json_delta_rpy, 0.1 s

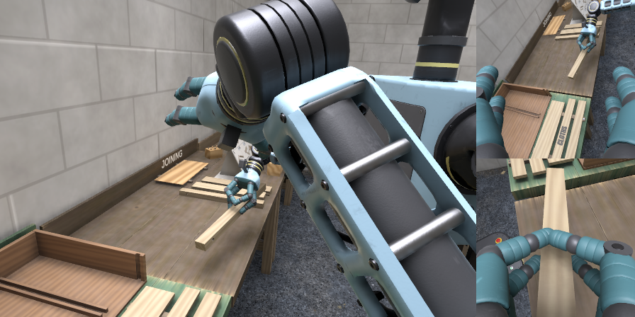R 351 -386 926, 42 68 -60, 84 -54 -2, 0, tips 19 -7 123, 19 0 118, -19 21 130, -19 -21 130. L 392 103 1291, 16 -90 -40, -95 -2 -32, 112, tips 19 66 131, 19 -66 131, -19 -66 131, -19 66 131. Base. Camera 390 516 1376, -4 -95 -31, -100 3 4

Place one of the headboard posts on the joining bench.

{"right": {"position": {"x": -7.3, "y": -9.3, "z": -14.2}, "rotation": {"roll": 0.7, "pitch": -0.6, "yaw": 3.5}, "thumb": {"thumb_x": 0.0, "thumb_y": -5.8, "thumb_z": 4.6}, "index": {"index_x": 0.0, "index_y": 6.8, "index_z": 7.6}, "middle": {"middle_x": 0.0, "middle_y": 4.8, "middle_z": 9.0}, "ring": {"ring_x": 0.0, "ring_y": -4.8, "ring_z": 9.0}}, "left": {"position": {"x": 0.3, "y": -0.4, "z": 0.0}}}
